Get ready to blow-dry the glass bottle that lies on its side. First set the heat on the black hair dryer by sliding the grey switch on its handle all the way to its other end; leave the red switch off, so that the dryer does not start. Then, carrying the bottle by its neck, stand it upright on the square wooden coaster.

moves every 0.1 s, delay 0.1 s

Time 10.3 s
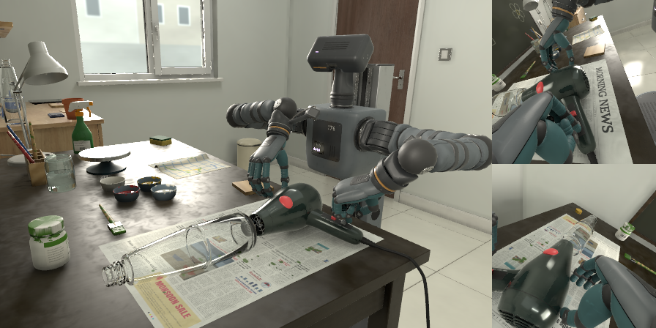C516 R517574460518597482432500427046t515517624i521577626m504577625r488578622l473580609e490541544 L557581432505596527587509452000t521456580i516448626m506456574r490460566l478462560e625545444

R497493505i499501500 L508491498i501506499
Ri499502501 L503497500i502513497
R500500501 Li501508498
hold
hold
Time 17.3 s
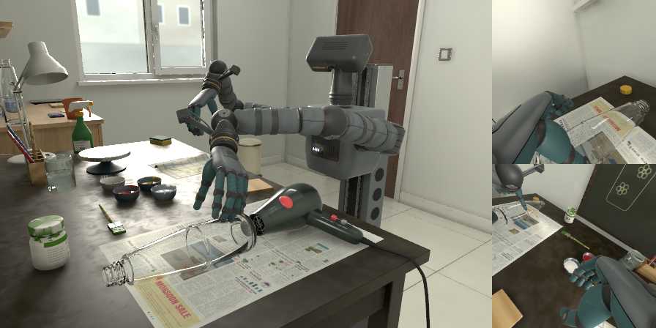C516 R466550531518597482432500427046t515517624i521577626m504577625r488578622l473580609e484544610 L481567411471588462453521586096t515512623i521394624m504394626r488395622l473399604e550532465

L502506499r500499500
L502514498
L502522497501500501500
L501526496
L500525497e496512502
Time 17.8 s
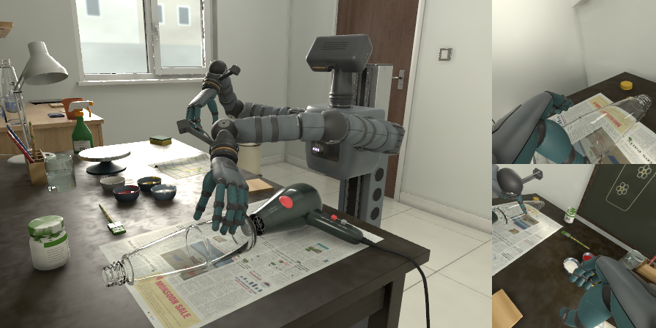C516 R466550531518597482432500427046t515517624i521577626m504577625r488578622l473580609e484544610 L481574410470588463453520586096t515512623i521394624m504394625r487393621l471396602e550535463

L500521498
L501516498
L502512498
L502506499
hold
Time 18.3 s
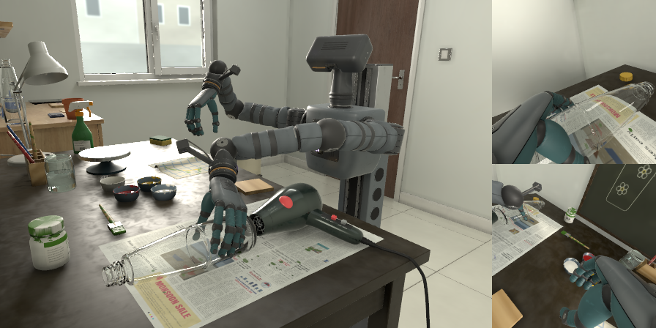C516 R466550531518597482432500427046t515517624i521577626m504577625r488578622l473580609e484544610 L480584409470588463453520586096t515512623i521394624m504394625r487393621l471396602e549540463

hold
Lt500498501i500506502m500502500r500502500l501501501
Lt500496501i500509501m500505500r500505500l501503502
Lt500495501i500508501r500505500
Lt500493501i500504500m500505500r500505500l500503501
Lt500499501i500498500m500505500r500505500l500504502
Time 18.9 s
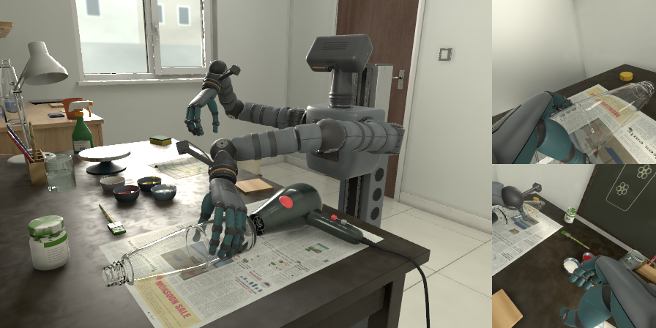C516 R466550531518597482432500427046t515517624i521577626m504577625r488578622l473580609e484544610 L480584409470588463453520586095t515510624i521402625m504398625r488398622l472399604e549540463

Lm500505500r500505500l500505502
Lm500505500r500505500l499500500
Lm500505500r500505500
Lm500505500r500505500
Lm500505500r500505500l500497499
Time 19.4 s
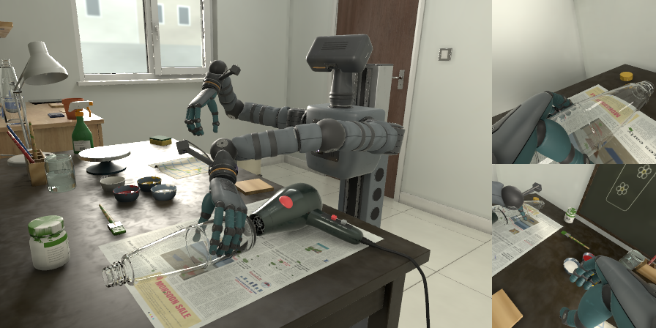C516 R466550531518597482432500427046t515517624i521577626m504577625r488578622l473580609e484544610 L480584409470588463453520586091t515508624i521400625m504405625r488406621l472405607e549540463

Lt500490502i500505501m500502500r500501500l500501501
Lt500477503i500512502m500504500
L502500501500501500500t500467502i500517502m500508499l500502501
L502500499500504500500m500511499l500503501
L503500497501507500500i500517501m500513499r500501500
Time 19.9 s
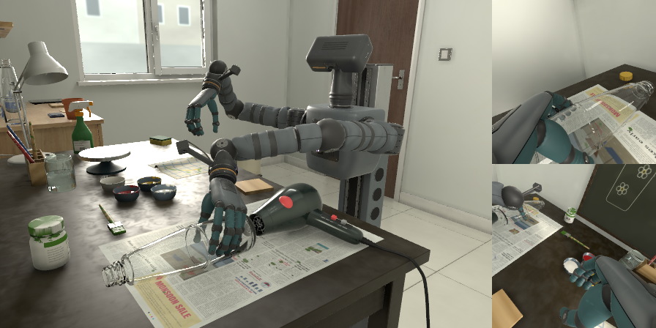C516 R466550531519597482432500427046t515517624i521577626m504577625r488578622l473580609e484544610 L480584409470588463453521586081t516501626i521403626m504406625r488408621l473406608e549540463

L503499497501511499500l500501501
L503499496501514499500i500517501
L503499496500516499500m500514499
L503500496500518499500m500513499l500503501
L503500496500518500500
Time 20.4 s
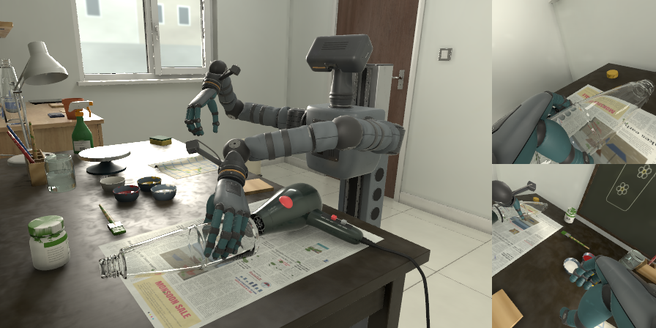C516 R466550531519597482432500427046t515517624i521577626m504577625r488578622l473580609e484544610 L481584408464589471473520594081t516501626i521404626m504407625r488409621l472407608e558537455

L503500497500518500500t498473500l501500500e520496487
L502500497500518500500
L502499497500518500500
L502500496501518500500
L502500496501518500500m501513499l500502501
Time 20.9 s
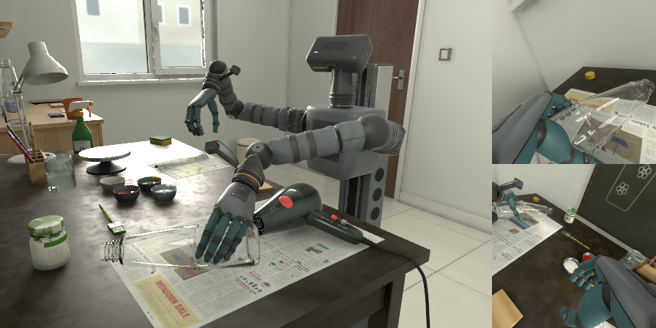C516 R466550531519597482432500427046t515517624i521577626m504577625r488578622l473580609e484544610 L481584406457589484507521598080t516500625i521404626m504407625r488409621l473407608e570535448

L502500497500518500500
L501500497500518500500
L501500496500518500500
L501500496500518500500
L500500496500518500500
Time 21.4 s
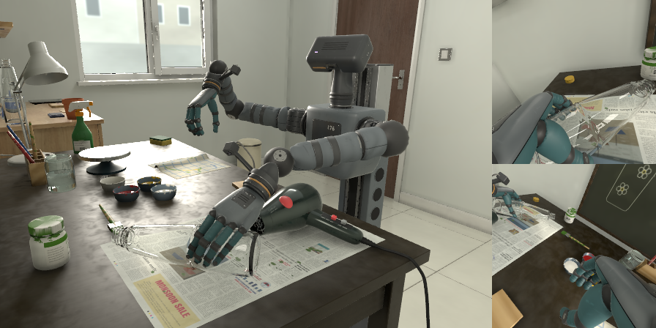C516 R466550531518597482432500427046t515517624i521577626m504577625r488578622l473580609e484544610 L481584404454589501540520590080t516501625i521404626m504407625r488409621l473408608e578538444

L500500496500517500500
L500500497500516501500
L500500497500515502500
L501500498500512502500t498473500m500512499l500501500
L501500499500509501500t498479501i500513502m500510500l499500500
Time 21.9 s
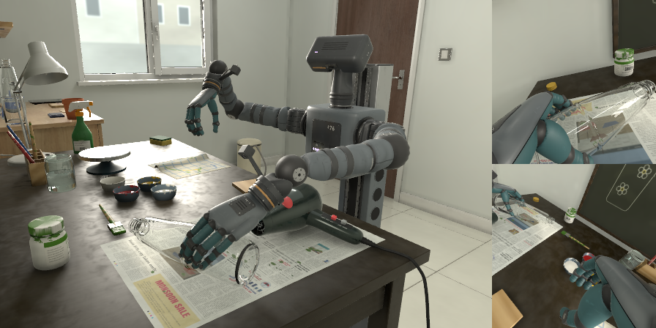C516 R466550531518597482432500427046t515517624i521577626m504578625r488578622l473580609e484544610 L480584402455588516565520573080t516501625i521404626m504407625r488409621l473408608e578545443

L501500500500505501500t499492501i500505501m500504500l499500500
Lt501501500i500499500m500499500r500499500l500499500
Lt501501500i500499500l500499500
Lt500501500i500498500m500498500r500497500
Lt500501500i500498500m500498500r500497500l500498499
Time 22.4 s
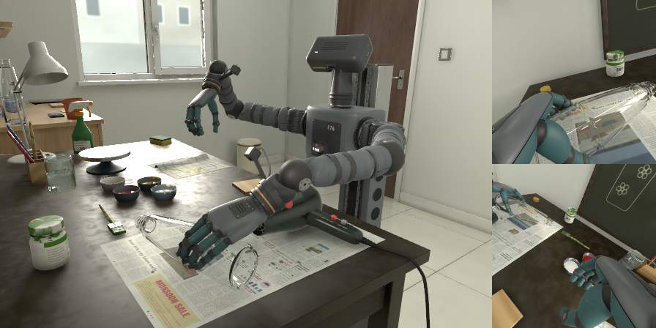C516 R466550531518597482432500427046t515517624i521577626m504577625r488578622l473580609e484544610 L480584402455587519570521568085t516503625i521402626m504405625r488408621l473407608e577548443

Lt500504500i500497500m500494500r500494500l500497498
Lt499507499i500494499m500489500r500490500l500491496
Lt499508498i500495499l499490495
Lt499504499i500497499r500494500l499490495
Lr500495500l499494497
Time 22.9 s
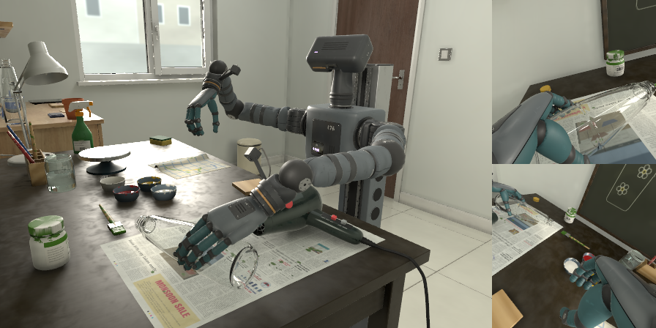C516 R466550530518597482432500427046t515517624i521577626m504577625r488578622l473580609e484544610 L480584402456587519571521568096t515511623i521396625m504395626r487398622l473400605e577548443

hold
Ll499500500
L495498507499499500500
L487497513497498501500r500501500e493494504
R501500501 L479496520496497502500t500499500m500501500e487488506
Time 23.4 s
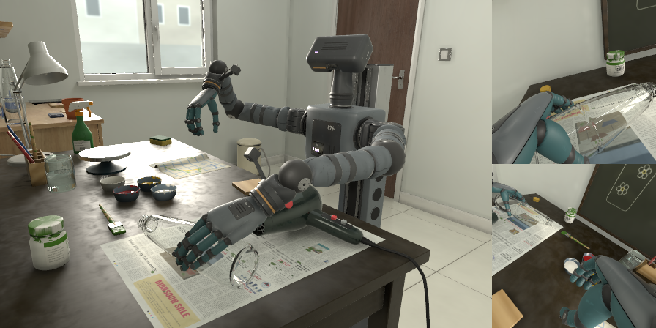C516 R466550530518597482432500427046t515517624i521577626m504578625r488578622l473580609e484544610 L479584403455587519570521568096t515512623i521395624m504394626r487393622l472397603e576548443

L474496524495495502500t500498501i500502501m500502500r500502500l500501500e482487509
L470496527494494502500t500495502i500504501m500503500r500502500e477485514
L468496529494494502500t500495501i500501501m500501500r500502500l500502501
L467497530494494502500i500504501m500504500r500505500
L468500530494493502500t500495500i500506500m500507500r500507500l499501501
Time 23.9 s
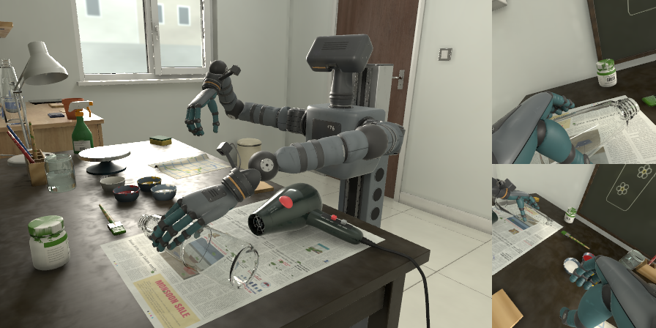C516 R466551531518597482432500427046t515517624i521577626m504577625r488578622l473580609e484544610 L464582414452587506563530571096t515508624i521397625m504396625r487396622l473401605e567540449

L471502527495494502500i500508500m500510500r500505500l499503502
L475502523495495503500t500495500i500507499m500505500r500505500l500504502
L480502518496496502500t500493500i500502499m500505500r500505500l500504502
L485502514497496501500t499500500i500499500m500501500r500506500
L493501509t500494501i500505501m500505500
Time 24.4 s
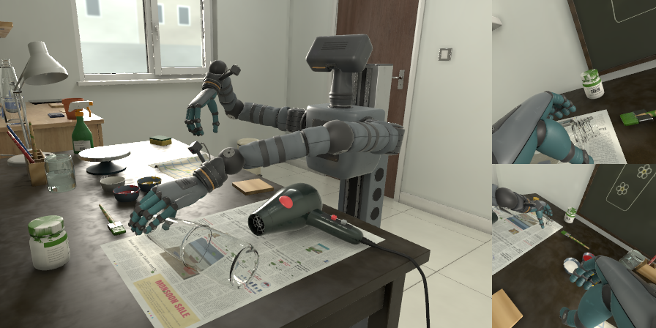C516 R466551531518597482432500427046t515517624i521577626m504577625r488578622l473580609e484544610 L447583427449586492555539573078t515499626i521408625m504405625r488405622l473406607e551541460

Lt500500499i500502500m500502500
L503500500500500501500t500501499
Lt500503499
L502500500t500499500i500501500m500501500
Lt500487501i500507501m500504500
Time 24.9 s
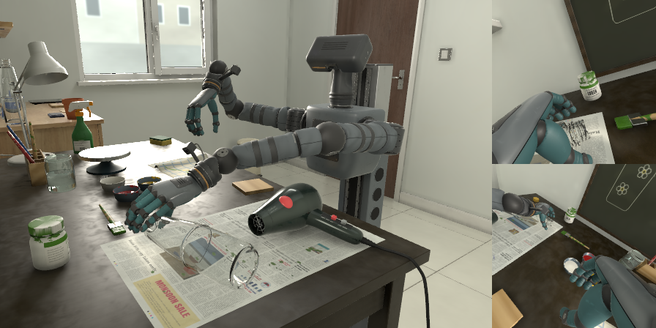C516 R466550531518597482432500427046t515517624i521577626m504578625r488578622l473580609e484544610 L445583429449585490553541574076t515500625i521409625m504409625r488408622l472407608e549542463

Lt500498500i500499500m500500499
L503499501t500497500i500501500m500501500
L507500504500503500500t500505499i500496499m500498500
L511500507500507500500e512502485
L509499506
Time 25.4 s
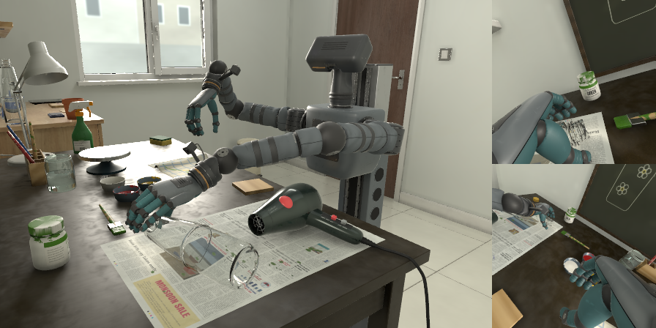C516 R466551531519597482432500427046t515517624i521577626m504578625r488578622l473580609e484544610 L445584429449585491555541573069t515494625i521411626m504410625r488408622l472407608e550541462

L505499502500502500500
Lt500501500
Lt500499500i500503500m500502500r500502500l500502501
Lt500496500i500506500m500505500r500505500l500504501
Li500506500r500505500l500505501
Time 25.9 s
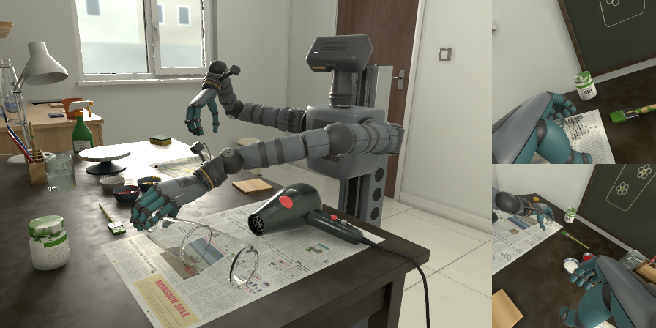C516 R466550531519597482432500427046t515517624i521577626m504577625r488578622l473580609e484544610 L447583431449585493558541570072t515497625i521411625m504410625r488410622l472408608e553542459

Lt500496500i500506500m500505500r500505500l500505501
Lt500496500i500506500m500505500r500505500l500506500
Lt500496500i500505500m500505500r500505500l500506500
Lt500496500i500505500m500505500r500499500l500499500
Lt500496500i500505500m500505500
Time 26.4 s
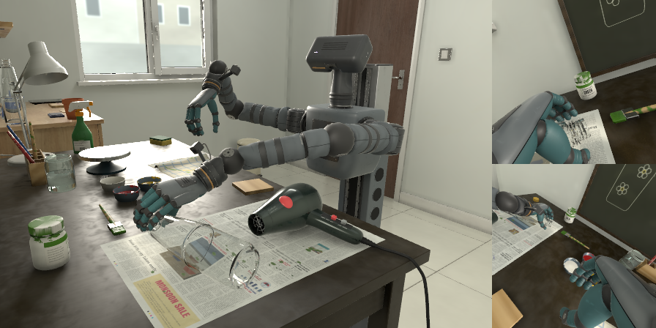C516 R466550531518597482432500427046t515517624i521577626m504577625r488578622l473580609e484544610 L447583431449585493558541570057t515491625i521420625m504418625r488418622l473417609e553542459

Lt500496500i500505500m500505500r500497500
Lt500496500i500505500m500505500
Lt500496500i500505500m500505500
Lt500496500i500504500m500505500
Lt500496500i500504500m500505500
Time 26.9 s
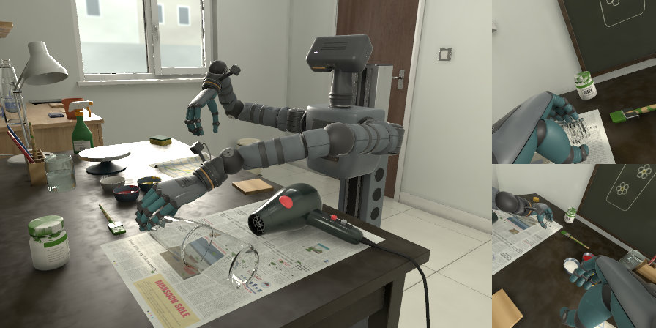C516 R466550531518597482432500427046t515517624i521577626m504577625r488578622l473580609e484544610 L447583431449585493558541570043t515485625i521428625m504426625r488414622l473413609e553542459

Lt500496500i500504500m500505500
Lt500496500i500504500m500505500
Lt500496500i500504500m500505500
Lt500501500i500504500m499500500
Li500504500
Lt500494499i500502500m500503499r500501500
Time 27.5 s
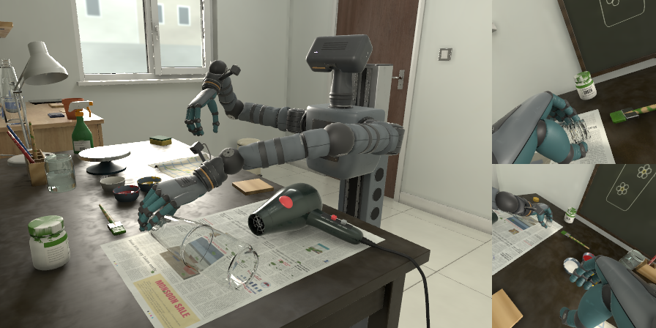C516 R466550531519597482432500427046t515517624i521577626m504577625r488578622l473580609e484544610 L447583431448585493558541570034t515482625i521435626m504431626r488414622l473413609e553542459

Lt501481496i500507498m500506498r500502500l500501500
Lt502471492i500513495m501509497r500504500
Lt503470491i499515495m500510497r500504500l500501500
Lt502478494i499513496m500509497l500501500
Lt502481496i499512497m500508498r500503500
Lt502478494i500514496m500508497r500503500
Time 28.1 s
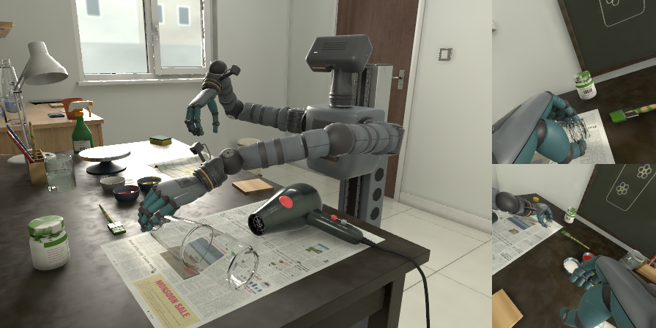C516 R466551531519597482432500427046t515517624i521577626m504577625r488578622l473580609e484544610 L447584431449585493559541570029t515478624i521434625m504433625r488419622l473415609e553542459

L504494499502500502500t503475493i500515495m500509497r500504500l500501500
L505488498503500504500t503472491i500517494m500510496r500504499
L507480496505500506500i499516494r500504499
L509473495507500508500r500504500l499501500
L512466492510499511500
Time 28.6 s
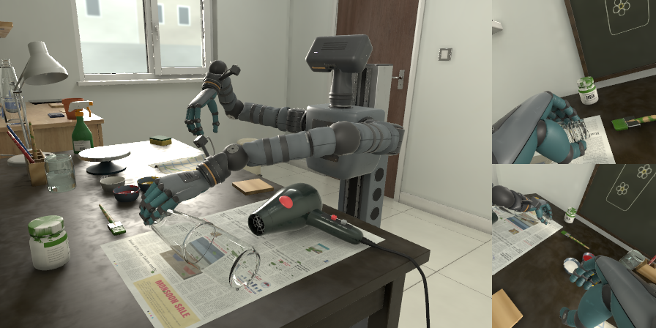C516 R466551531519597482432500427046t515517624i521577626m504577625r488578622l473580609e484544610 L448577430443582498556541572029t515478624i521435625m504433625r488424621l473416609e556540456

L514462489512499512500
L517460487512500513500t504471491r500504499l500501500e522493486
L519461486512500514500e523493487
L521463484513500514500e523495488
L522466482513500514500e523498489
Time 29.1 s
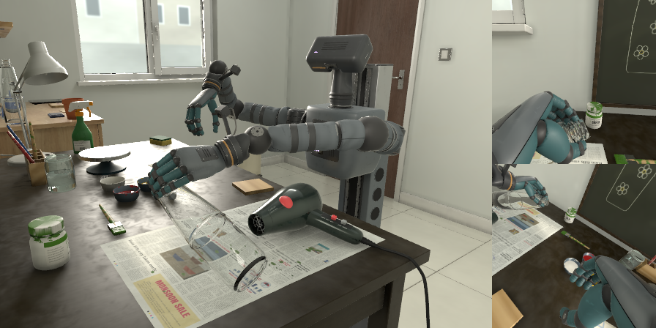C516 R466551531519597482432500427046t515517624i521577626m504578625r488578622l473580609e484544610 L456556424424564513546537581029t515478624i520435625m503434625r487425621l472417609e569536449

L524467481513500514500
L526470480513500514500
L527472478512500514500
L528475477512499513500
L530477476513499513500
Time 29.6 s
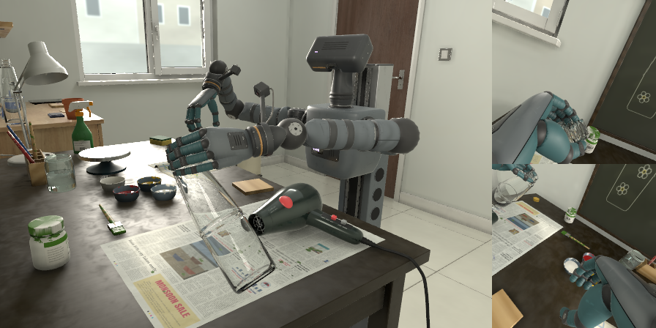C516 R466550531518597482432500427046t515517624i521577626m504577625r488578622l473580609e484544610 L468539412411537525537529588028t515478624i520435625m503434625r487425621l472417609e583536443

L530480476513500514500
L531483475513500514500
L532486474512500513500
L533489473512500513500
L533491472513500514500
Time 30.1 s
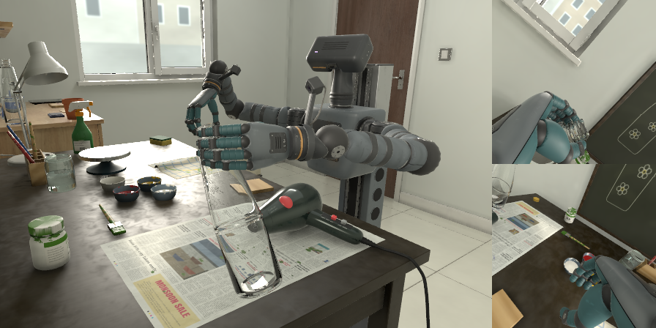C516 R466550531518597482432500427046t515517624i521577626m504577625r488578622l473580609e484544610 L485528399405506530530517594028t515478624i520435625m504434625r487425621l472417609e593546440

L534494472513500514500
L534497472512500514500
L533498473511500514500
L529497476511500513500
L521488484508500509500
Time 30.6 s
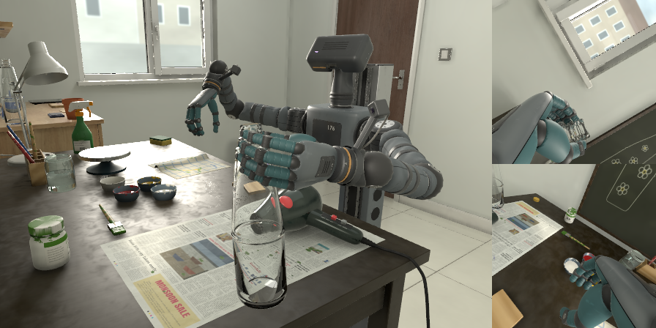C516 R466550530518597482432500427046t515517624i521577626m504577625r488578622l473580609e484544610 L504526383407474528528504596028t515478624i520435625m503434625r487425621l472417609e597561440

L513477492505500506500
L507473498
L502479501
L500487502
Lm501507498l500501500
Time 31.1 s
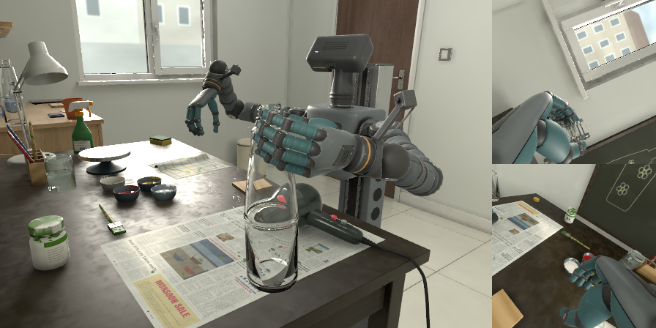C516 R466550530518597482432500427046t515517624i521577626m504577625r488578622l473580609e484544610 L509516379410466526528500596028t514478624i520435625m503435625r487425621l472417609e596558440

hold
hold
hold
hold
L500498504
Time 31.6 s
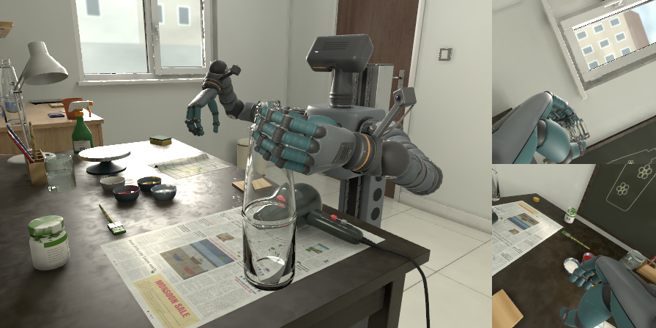C516 R466550530518597482432500427046t515517624i521577626m504577625r488578622l473580609e484544610 L508516379410466526528500596028t514477624i520435625m504435625r487425621l472418609e596558440

hold
L500498503
hold
hold
L496497507500501500500
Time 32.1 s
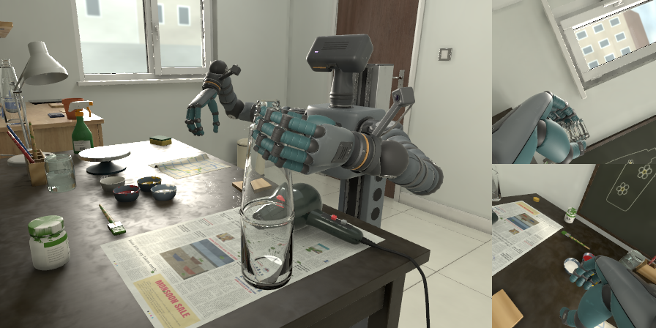C516 R466550530518597482432500427046t515517624i521577626m504577625r488578622l473580609e484544610 L508516379410466526528500596028t514477624i520435625m504435625r487425621l472418609e597558440

L491497513500503500500
L484496520500505500500
L479495525500506500500
L473494531500507500500e486496501
L469495537500509500500e483497502
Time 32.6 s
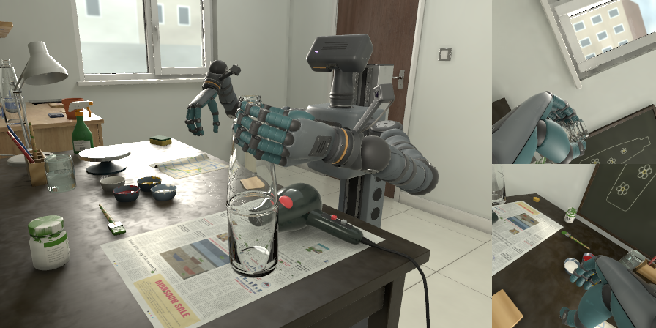C516 R466550530518597482432500427046t515517624i521577626m504577625r488578622l473580609e484544610 L500515388412466533535500594028t514477624i520435625m504435625r487425621l472418609e594558440

L468495541500510500500e480499503
L469494542500511500500e479498504
L474494544500511500500e484499504
L480495547500511500500e490500503
L488496549500511500500e497500501
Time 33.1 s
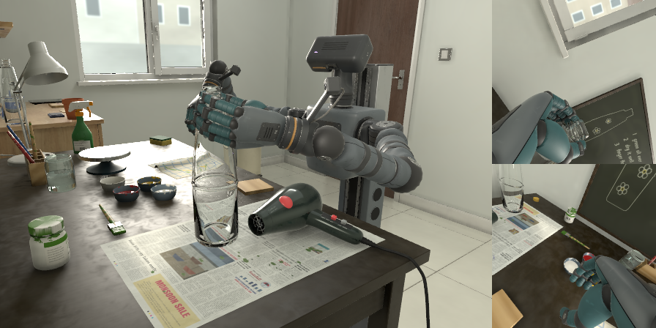C516 R466551530518597482432500427046t515517624i521577626m504577625r488578622l473580609e484544610 L483513411420466550553499585028t514477624i520435625m504435625r487425621l472418609e586557441

L494497551500511500500e502501500
L501497550500510500500t506472491l500501500e508501499
L507498550500510500500e511500498
L511498550499510500500e510500498
L512499549499511500500e510497498
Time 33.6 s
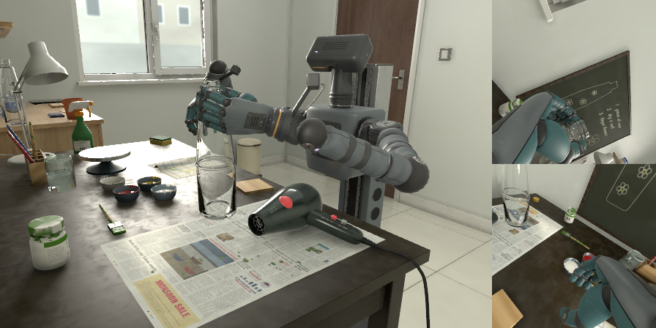C516 R466550531518597482432500427046t515517624i521577626m504577625r488578622l473580609e484544610 L482512438431466564569499573028t515477624i520434625m504435625r487425621l473419609e589557440

L513499549500511500500e510495498
L513498549500510500500e507496499
L512498550500510500500
L512498550500510500500
L512499550499510500500
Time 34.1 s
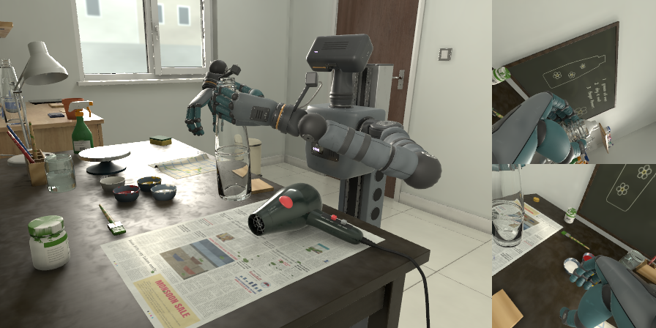C516 R466550531518597482432500427046t515517624i521577626m504578625r488578622l473580609e484544610 L488512466445466576581499558027t516477624i520434625m504435625r487425621l473419609e595554439

L513498550499510500500
L513500550500510500500
L513501550500510500500
L512502549500510500500
L512503549500510500500t503473491m499507497l500501500
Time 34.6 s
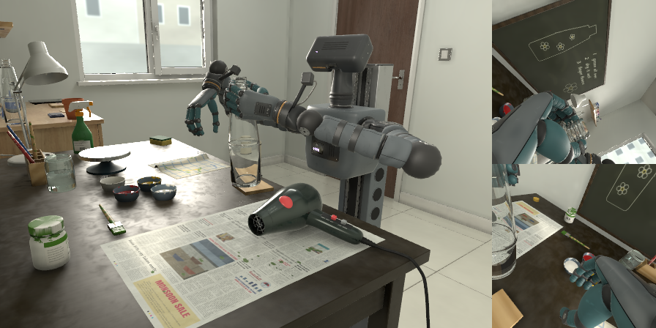C516 R466550531518597482432500427046t515517624i521577626m504578625r488578622l473580609e484544610 L494513494460466585591500542027t516477624i520434625m504435625r487426621l473419609e594548439

L512505545500510500500
L511507540499509500500
L509508532499507500500
L507508525500505500500
L505506517500504500500
